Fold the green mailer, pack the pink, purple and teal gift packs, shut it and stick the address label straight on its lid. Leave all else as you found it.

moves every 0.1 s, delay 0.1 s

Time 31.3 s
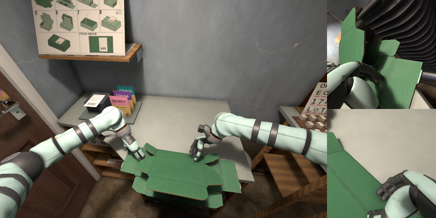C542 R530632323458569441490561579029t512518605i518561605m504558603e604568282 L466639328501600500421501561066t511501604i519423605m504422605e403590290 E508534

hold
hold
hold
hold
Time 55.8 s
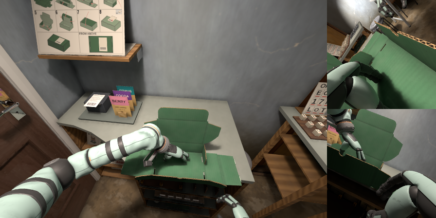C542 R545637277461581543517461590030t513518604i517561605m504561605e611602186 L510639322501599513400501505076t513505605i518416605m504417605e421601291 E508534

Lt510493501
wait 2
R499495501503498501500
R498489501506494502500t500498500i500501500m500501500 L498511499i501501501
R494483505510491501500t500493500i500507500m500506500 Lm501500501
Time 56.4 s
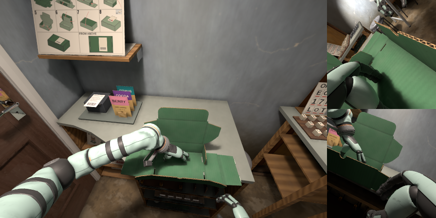C542 R545635277459580544515458590030t513518604i517561605m504561605e611602186 L510639322501599513400501505076t513504605i518416605m503415605e421601291 E508534

R488479510515489497500 L499512499
R481478516517493490500m500505500e494515515 L499513499i501501500m501501500
R476481521518500483500e481530521 L498514499t509493501
R475486526511507479500
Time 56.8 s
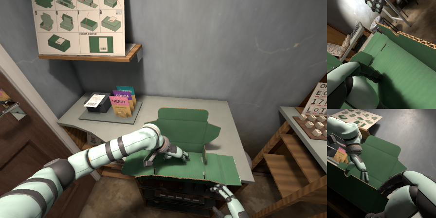C542 R539627283461573557500438579043t513512604i517567605m504567605e612604189 L510639322502599513400501505076t513505605i518417606m503416605e421602291 E508534

R475493529500513478500 L498514499
R477497532489509481500 Lm500501500
R482499535480501488500
R489499536482499494500 Lt510492501
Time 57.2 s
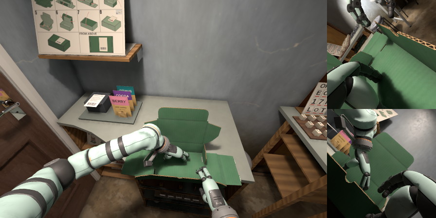C542 R530624296491582556492443582044t513511604i517568605m504568605e594622206 L511639322502599513400501505076t513505604i517416605m503416605e421601291 E508534

R497498535490502497500e477508541
R502502532496505499500e486503529
R504507529499506500500t500501501e490502519
R504510522499505500500e495501511 Lt509491501i502501500m500502500
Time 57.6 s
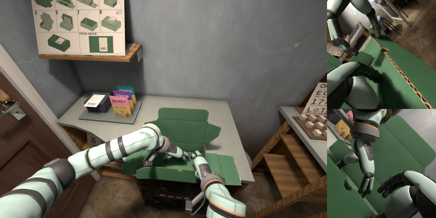C542 R528625310497590544493456589046t512509604i517568605m504568605e583627225 L511639322502599513400501505076t513505604i517416605m503416605e421601291 E508534

R503511513t500503501
R503510506t500504500 Lt510490502
R504509503t500504500
R505509503t500504500 Lt510489502
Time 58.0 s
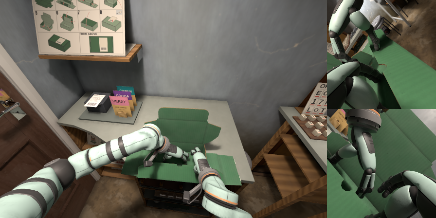C541 R529629315498590543496457590045t513510605i517568605m504568605e581627228 L511639322501599513400501504076t513505604i517416605m503416605e421601291 E508534

R507509503 Lm501501501
R508510504t498502500
R509510505t495501500 Li502502501
R510511506t493500500 Li502502501
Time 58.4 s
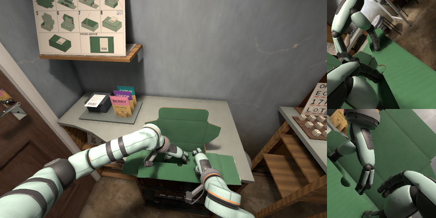C541 R531630315497590543496457590042t519513604i517568605m504568605e583627228 L511639323501599514400501504075t512504605i518415605m503416605e421602292 E508534

R510512506t491499500 Li502503501
R510512506t489498500 Li502503501
R509512507t487498501 Lt512491501
Rt486497501 Lm502502500
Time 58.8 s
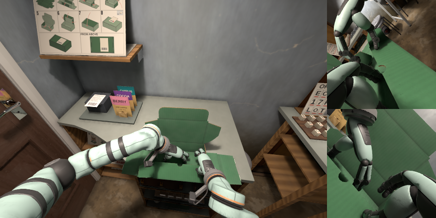C541 R534630315497591542496458590041t519514603i517568605m504568605e586626227 L511639323501599514400501504075t511503605i518415605m503416605e422602292 E508534

R504512508t485497501
R503512508t485497500 Lt513492501i501504501
R503512507
R503512507t490498500 Lm501502501
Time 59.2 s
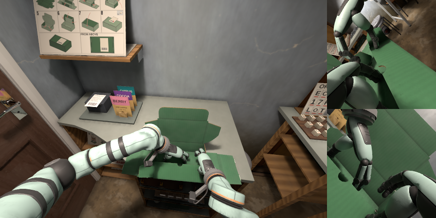C541 R534630315497591542496458591044t511511604i517568605m504568605e586626227 L511639323501599514400501504075t511503605i518415605m504417605e422602292 E508534

R502511508 Lt514492501
R502511507t495500500
R502511507t497501500 Li501504501
R501511507t500502500 Lt514491501i501504501m500501501
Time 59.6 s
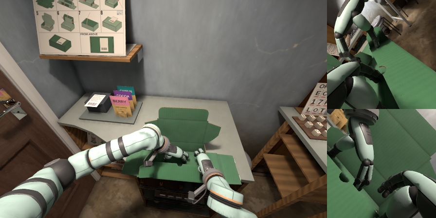C541 R533630315498591542496458591047t505508604i517568605m504568605e585627227 L511639323502599514400501504075t512504605i518416605m504417605e421602292 E508534

R500511507t502503501
Rt504504501 Li501504501
R500510507t506505501 Lt515491501
Rt508505501 Li501504501m500500501
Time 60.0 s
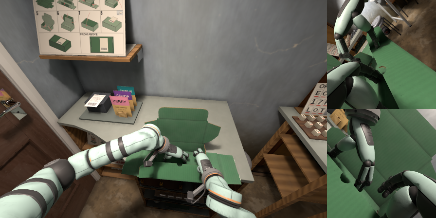C541 R532631315498591541496458591047t504508604i517568605m504568605e584627228 L511639323502599514400501505075t512504605i518416605m504417605e421602292 E508534

R499510506t510506501 Lm500499500
R499510506t512507501
R498510506t514508501 Lt516490501
R497510507t516509501
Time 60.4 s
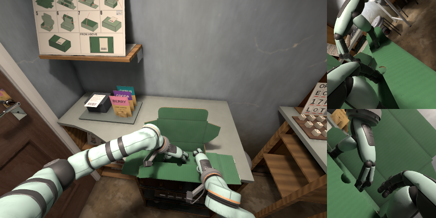C541 R532631315499591542495458591047t503508603i517568605m504568605e583627228 L510639322502599514400501505075t512504605i518416606m504418605e421602292 E508534

R497510507t518509501 Lm500498500
R497510507t520510501
R497510506t520511501 Li501504500
R496509506t519512500 Lm500498500
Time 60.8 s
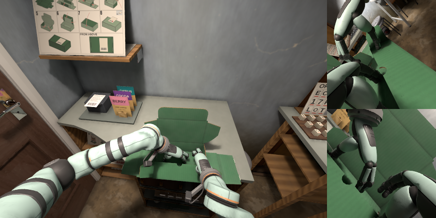C541 R531631316499591542495458591047t508508604i517568605m504568605e582627228 L510639323502599514400501505075t512504605i518416606m504417605e421602292 E508534

R496509506t517512500 Lm500498500
R496509506t515511499 Lt517489501
R496508506t513511499 Li501504501
R497506506e503499501 Lm500497500
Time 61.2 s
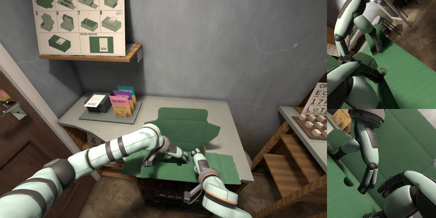C541 R530631315498591542495458591044t516511605i517568605m504568605e581627228 L510639322502599514400501505075t512505605i518416605m504417605e421602292 E508534

R499502505t509509499
R499496502t507508499
R499489498t505506499 Li501505502
R498486492502499500500t502504500
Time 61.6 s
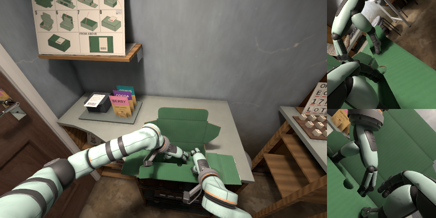C542 R529629315498591542495457590039t524516604i517568605m504568605e581627228 L511639322502599513400501505077t513505605i519416605m504415605e421601291 E508534

R498488486502498500500t499500500 Li499505501m500501500
R498492482502497500500t497499500 Lm500502500
R497495480502496500500t492500500i500499500e511498487
R498498478501495502500t489499500i500495500m500495500 Lt515489501
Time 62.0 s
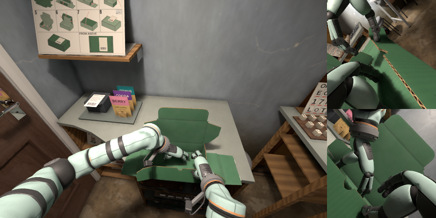C542 R528625308497589545492455589038t524517604i517568605m504568605e582627224 L511639322502599513400501506076t514505605i519416605m504416605e421601291 E508534

R501500477500496503500t491498500
R509501472507499508500i500495500m500495500 Lt514489501i498505501
R518500466518503517500t498503500i500498500m500499500
R525504463515500523500t500513498i500494499m500498499e542464429
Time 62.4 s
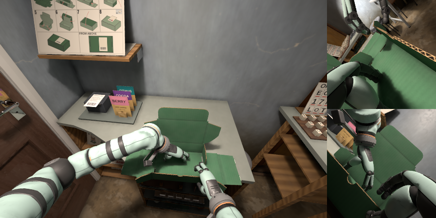C542 R531624296486584553495446584034t514516604i517562605m504563605e590625212 L511639322502599513400501506076t514505605i519416605m504416605e421601291 E508534

R529510466502491526500t499503500i500498500m500499500
R531517475490491521500t500510498i500491498m500495499
R531522485481497511500t499494501i500502501m500499501
R525522494481502502500e530473511
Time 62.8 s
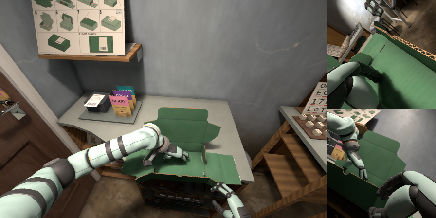C542 R542629283456576548506449586021t513525603i517556604m504560604e609606189 L510639322502599513400501506076t513505605i518417605m504416605e420601291 E508534

R517518500485504497500i500505501
R510511502491503496500 Lt514489501
R503504502496502497500
hold
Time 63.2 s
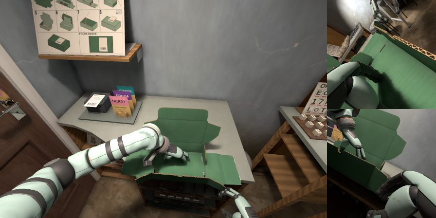C542 R549637282460585535509466593030t512518604i517561605m504561606e618598194 L510639322502599513400501506076t513505605i518417605m504416605e421601291 E508534

hold
R500499503
R502499513
R503499522500499500500
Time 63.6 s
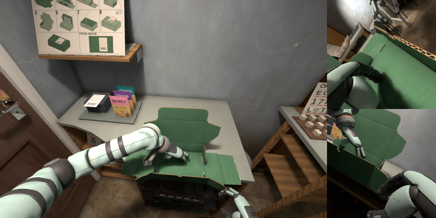C542 R549637283461585535509466594030t512518604i517561605m504561606e618599195 L510639322502599513400501506076t513505605i518417605m504416605e421601291 E508534

R502500524 Li498504502
R502500522499500500500
R501499519497500500500
R499498517497500500500
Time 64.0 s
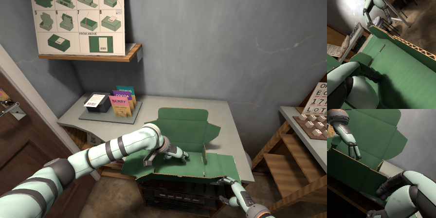C542 R550637292461585534509467594030t512518604i517561605m504561606e619601204 L510639322502599513400501506076t513505605i517417606m504416605e421601291 E508534

R497496516497500500500 Li499503500
R494493515496500500500e503500525
R489493513495500500500e500502527 Li500502499
R485494511495500501500 Li500501499
